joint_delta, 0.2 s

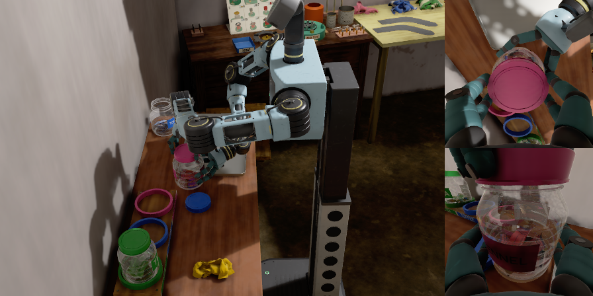R joints 49 35 -119 104 -58 -66 -150, 424 -33 87, 87 46 -19, 47 -88 2, 106, tips 19 -57 132, 19 65 130, -19 63 131, -19 -56 133. L joints 84 11 -97 88 -95 81 -127, 439 -26 184, 0 -1 -100, -91 41 0, 82, tips 21 47 131, 19 -51 131, -19 -50 131, -19 49 132. Torso joints 877. Base. Camera 204 1458 1272, 6 -81 -59, -100 -3 -6

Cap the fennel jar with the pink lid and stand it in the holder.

R533523475494434567566496t500499500i500502500m500502500r500499500 L502499497502503505425485t497466495i502557486m502555487r502446487 B500500500
